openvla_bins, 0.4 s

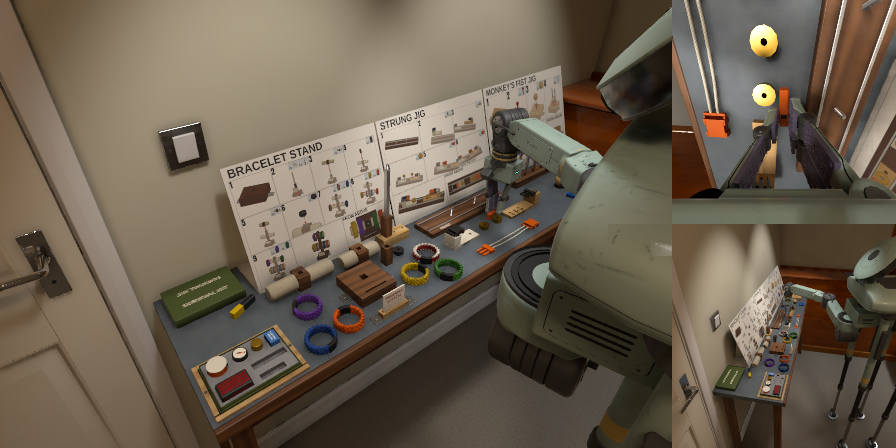R 456 -50 1182, 6 84 54, -62 -39 68, 12. Base. Camera 1474, -5 -84 -54

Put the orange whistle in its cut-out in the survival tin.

127 120 123 128 128 128 15 128 128 128
